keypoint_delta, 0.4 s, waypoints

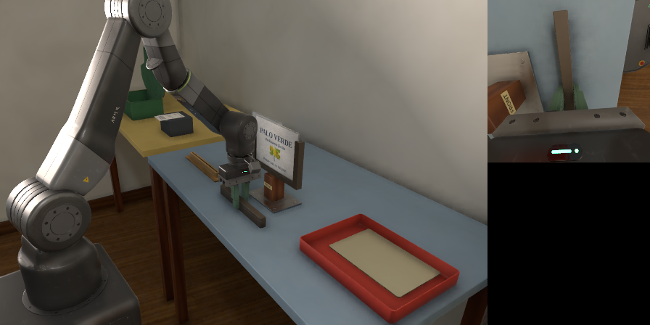R -10 530 925, 0 100 0, -86 0 -51, 18. Base. Camera 548, 0 40 92, 100 0 0

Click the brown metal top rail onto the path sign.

R500463500485499491515500509 B500500500
